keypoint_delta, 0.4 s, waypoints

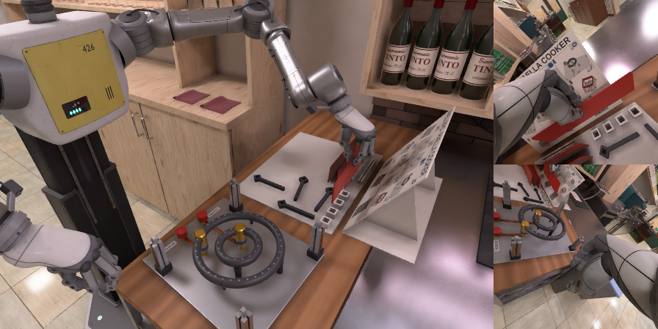R -290 455 312, 0 100 0, 100 0 3, 32, tips 15 27 134, 26 76 135, 7 75 135, -11 43 71. L 277 492 702, 2 100 -1, -79 3 62, 0, tips 17 -42 134, 25 -57 135, 6 -56 135, -12 -47 60. Base. Camera 676, -3 58 82, 100 5 0

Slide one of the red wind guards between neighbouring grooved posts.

R500500499495500501504500501t500499500i500501500m500501500r500500500 L429470408497500500503499494t500489496i499505498m500505497r500501500 B500500500
